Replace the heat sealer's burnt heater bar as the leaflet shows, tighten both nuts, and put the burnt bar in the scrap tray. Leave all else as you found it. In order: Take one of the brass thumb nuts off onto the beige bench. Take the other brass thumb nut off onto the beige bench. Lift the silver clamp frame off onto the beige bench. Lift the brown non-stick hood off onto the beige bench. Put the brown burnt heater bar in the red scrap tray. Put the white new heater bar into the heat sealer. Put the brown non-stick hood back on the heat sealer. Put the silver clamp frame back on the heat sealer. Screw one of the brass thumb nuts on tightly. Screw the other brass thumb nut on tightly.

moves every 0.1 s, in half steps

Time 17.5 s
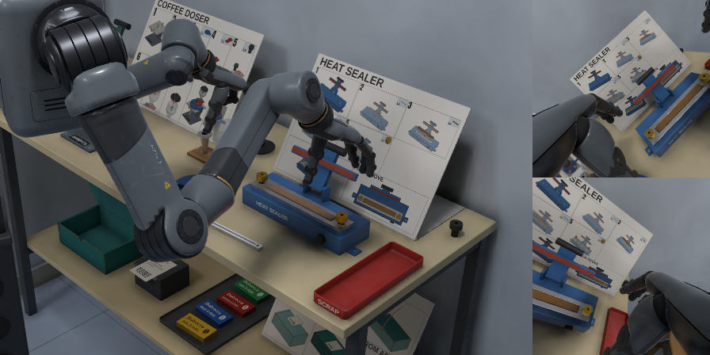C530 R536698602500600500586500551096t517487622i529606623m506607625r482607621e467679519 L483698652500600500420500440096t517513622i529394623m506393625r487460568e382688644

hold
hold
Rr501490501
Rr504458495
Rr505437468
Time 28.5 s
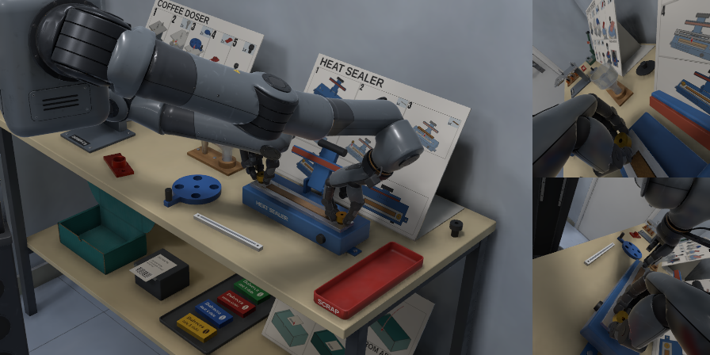C530 R542732616499600500420499560014t521533622i525563624m506565624r486543557e502644559 L499733656500600501559500419016t517469623i525436624m506437623r486457556e426678642

hold
R509502505500504498500t499510497i500494499m500493498 L501500504500504500500t501489497i500505498m500505498
R507502505500510498500t500499500i500499500m500499500 L501500504500510500500t499500500i500501500m500501500e492506515
R507502505500520498500i500501500m500501500 L500500502500520502500t500501500i500499500m500499500e486506527
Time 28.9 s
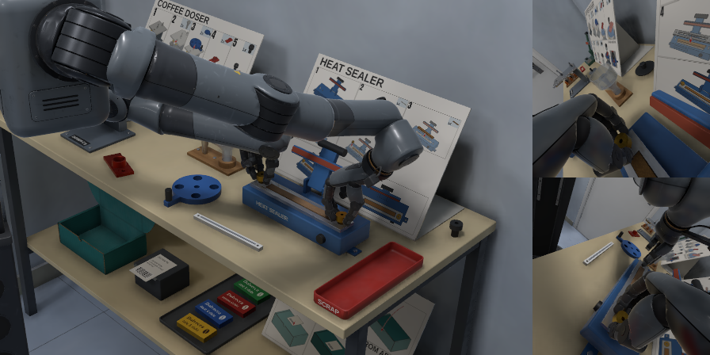C530 R542732616499600500422500562016t521532623i525563624m506566625r486543557e503644557 L499732656501600501557500418017t517471623i525436624m506437623r486457556e425679643

R507504505500534498500t500499500i500501500m500501500 L500500500500534502500t500501500i500498500m500498500
R507504503500562498500t499499500i500502500m500502500 L502500500500562500500i500497500m500498500
R502502502500588498500t499498500m500503500 L500500498500586500500t500501499i500497500m500497500e436516566
R500500500502588498500t498491500i501506499m500507500r500499504 L495500497500588502500t500507499i501494500m500493500r500501504
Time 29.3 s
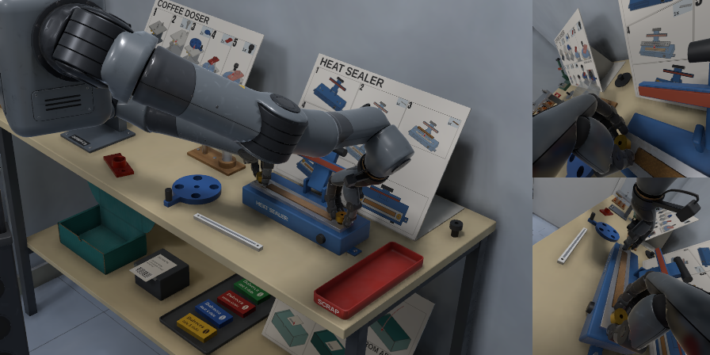C530 R543732617500600498455502589022t521529623i525567625m506568625r486543557e505645538 L500732657501600501518501402023t517473623i525433624m506434623r486457556e416681653

R498500500504578499500t496489500i501507499m500505500r500499505 L493502497500578502500t500508500m500494501r500501505e440506555
R500500500502570500500t497493501i501508500r500499505e496492440 L498502498500570500500t500506501i500496500m500495501r500501505
R498502502502566500500r500499505e485512448 L500502500500568500500t500502501r500501505
R496502503502566500500i500501501r500499504e468542453 L500502500500566500500r500501505
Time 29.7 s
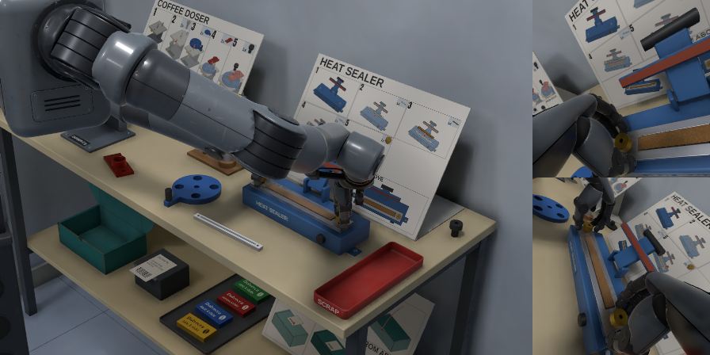C530 R543732617499600499508501600037t518520624i526575624m506572624r487541563e503644524 L499733657500600501463501407036t517480623i526428624m506428624r487459562e405681665

R498500502502566500500r500499504 L498500498500564500500r500501504
R500500500502568498500i500498500e449570476 L498500498500568500500
R500500502502580498500t499500500 L498502500498582500500r500500501
R502500502502596498500 L500500500498594500500
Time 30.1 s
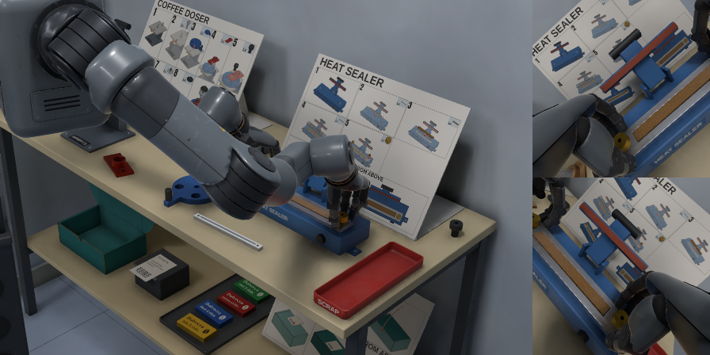C530 R542732617498600500557501582037t517520624i526574625m506573625r487540567e493658519 L499733656500600501420500440036t517480624i526428624m506427624r487460566e397675679

R502498500499606496500 L498500500500604500500e480428588
R502498500499610496500 L498500500500608500500
R502500500499608496500e458550576 L498500502498606500500
R502502500498600498500 L500500502496598501500
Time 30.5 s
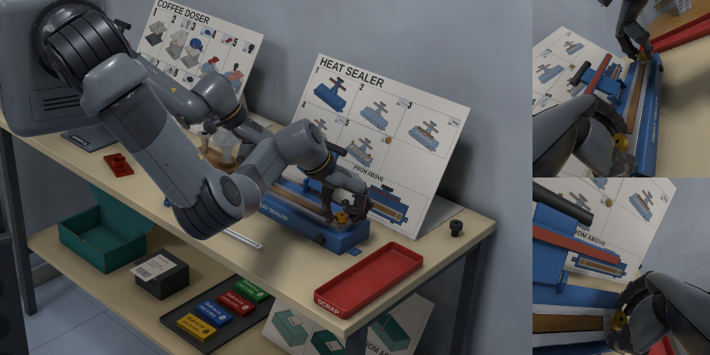C530 R543732616499600501599501516036t517520624i526573624m506573625r487540567e481673530 L499733656500600502401500515036t517480624i526428624m506427624r487460566e397658697

R502500500498586498500 L503498504498582500500
R500500500498566498500 L503498504498564500500
R498498498498556498500 L501498504498554500500
R498498498498552500500e501490555 L501498506500550502500e570426506
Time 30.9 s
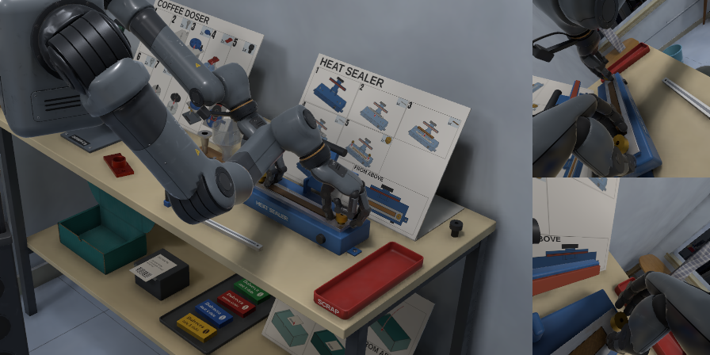C530 R543732616500600501593500463036t516520624i526573624m506573625r487540567e477676546 L499733657501600501423500563036t517480624i526428624m506427624r487460566e412638705

R498498500500552500500 L501500506502550502500
R500500500498556500500 L502498502500554502500e535498488
R500500502498558500500 L504498499500558502500e513538482
R500498502500560498500 L502498498498560502500e514550475
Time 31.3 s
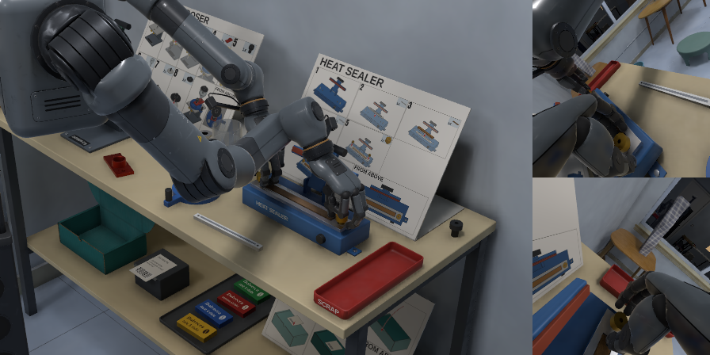C530 R543732616499600501574501432037t516520624i526573624m506573625r487541567e477673559 L499733658500600501449499586036t517480624i526428624m506427624r487460566e419636702

R500500502500572498500 L500498500500572502500
R498502500500588500500e520434596 L502498500500590502500
R498500500500576500500e527430577 L504498497500578502500
R502498498498538500500 L504498497500540502500
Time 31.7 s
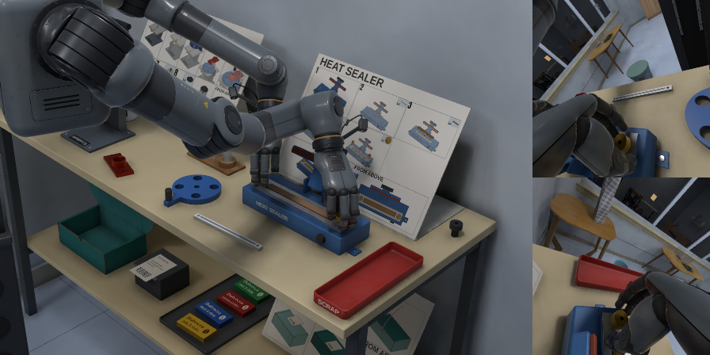C530 R542733617500600501519500402036t516520624i526573624m506573625r487540567e480661576 L499732658501600500510500600036t517480624i526428624m506427624r487460566e429642695

R500496498
hold
hold
hold
